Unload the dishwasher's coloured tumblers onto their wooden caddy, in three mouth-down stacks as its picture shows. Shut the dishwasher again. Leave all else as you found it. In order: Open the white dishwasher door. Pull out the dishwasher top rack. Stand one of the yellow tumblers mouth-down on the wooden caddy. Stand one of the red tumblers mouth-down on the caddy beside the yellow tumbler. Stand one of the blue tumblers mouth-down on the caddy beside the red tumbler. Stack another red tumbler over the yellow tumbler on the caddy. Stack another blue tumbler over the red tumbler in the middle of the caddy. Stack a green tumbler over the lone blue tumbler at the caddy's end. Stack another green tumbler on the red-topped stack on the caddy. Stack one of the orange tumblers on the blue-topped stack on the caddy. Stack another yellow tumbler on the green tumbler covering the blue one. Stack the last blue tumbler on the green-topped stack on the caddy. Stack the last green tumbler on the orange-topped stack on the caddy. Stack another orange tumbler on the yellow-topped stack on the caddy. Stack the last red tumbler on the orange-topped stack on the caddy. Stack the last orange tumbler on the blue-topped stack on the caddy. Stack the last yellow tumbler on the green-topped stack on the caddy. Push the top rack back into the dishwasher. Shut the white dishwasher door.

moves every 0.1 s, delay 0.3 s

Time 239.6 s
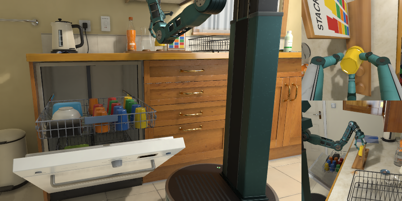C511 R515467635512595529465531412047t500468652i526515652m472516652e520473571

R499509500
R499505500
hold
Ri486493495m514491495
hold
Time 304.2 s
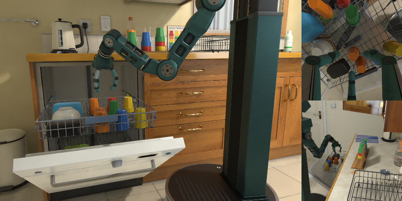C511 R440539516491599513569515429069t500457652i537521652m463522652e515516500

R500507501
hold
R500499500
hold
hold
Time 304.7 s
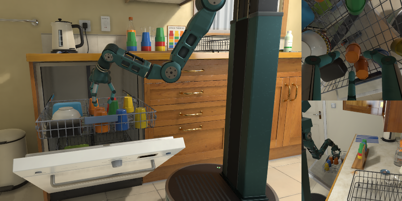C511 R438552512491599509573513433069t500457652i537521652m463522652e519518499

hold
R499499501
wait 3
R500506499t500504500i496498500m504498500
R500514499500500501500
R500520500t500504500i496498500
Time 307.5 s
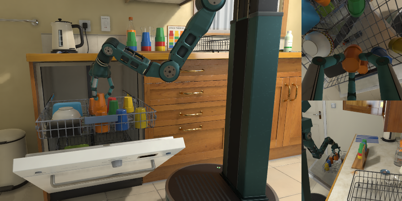C511 R437542513489599510572515432044t500470652i525515652m473516652e517517499

R507443532504510503500
R507444534505511504500
R507445535505512504500
R507446535506512505500
R508447535507512506500
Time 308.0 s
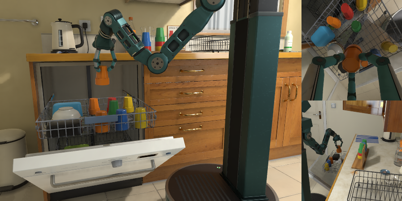C511 R441511526486598517560522423044t500470652i525515652m473516652e505509502

R510447536507512506500
R511449537507512506500
R512453542506512506500
R513457546505511506500
R515461550503511506500
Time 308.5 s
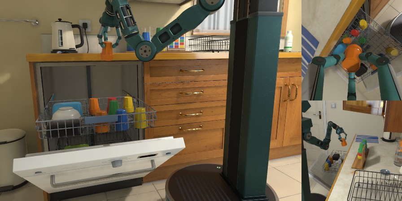C511 R445483545482593531539536415044t500470652i525515652m473516652e493496508

R517465552502511506500
R520467552501510507500
R522468552501509507500
R524468550502508506500
R526467549502508505500
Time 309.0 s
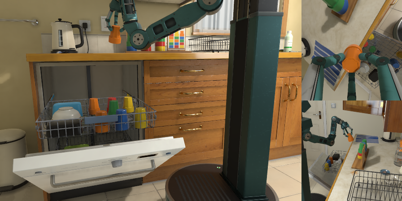C511 R454461571479589541517545412044t500470652i525515652m473516652e487482523

R528468549501507503500
R530470550500506501500
R531476551498505499500
R532481553495504497500i487493496m513492495
R533485555490503493500
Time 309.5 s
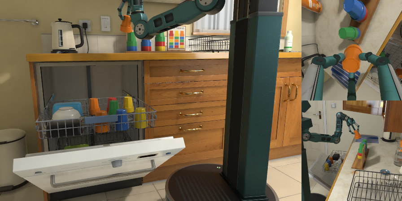C511 R468444598478586546500547412044t500470652i525515652m473516652e492469546

R533486552486501491500
R529489539484500490500
R524495524485499491500
R516508511488498493500
R510518503492498495500
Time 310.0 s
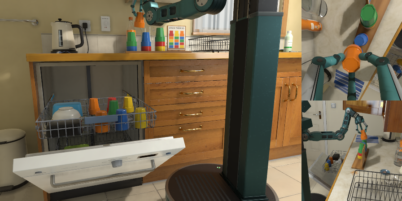C511 R486435624490595530500530405044t500470652i526515653m473516652e506449568

R504516500
hold
hold
hold
hold
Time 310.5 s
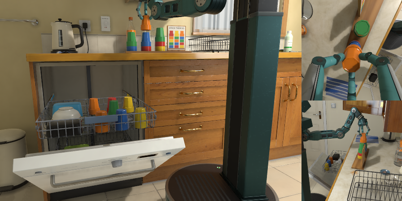C511 R493440628499599514504514401044t500470652i526515653m473516652e514441574

R499509501499500499500
R498519501498500497500
R498526501
R499526500
R500525499
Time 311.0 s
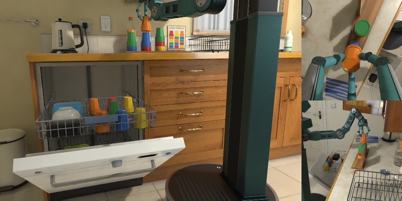C511 R493443628500599513504513401044t500470652i526515653m473516652e514442573

R501523499
R500518500
R500512500
R500506500
Rt500509497i487493495
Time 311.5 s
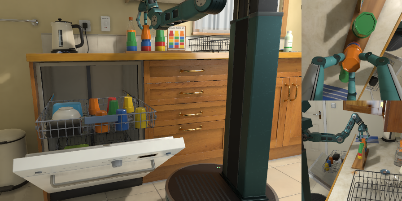C511 R493456628502599513504513401044t500470652i526515653m473516652e513454573

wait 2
Rt500505499i493497498m507496498
R500499499t500501500i499500500m501500500
R500498499t500499500i501500500m499500500
R500497500t500498500i501501500m499501500
R500489500t500498500i502501500m498501500
R499479500t500497500i502501500m498501500
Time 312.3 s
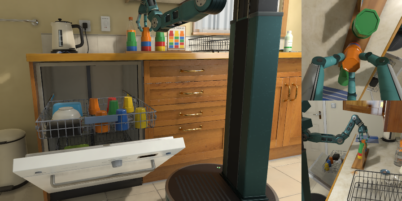C511 R493458628501599513504512401045t500469652i526515653m472516652e514457572

R495471498503502501500t500492500i508505500m493504500
R489471496507504503500t500490500i509505499m492505500
R483482488512505504500
R481497478515505505500
R481516465515505505500i502501500
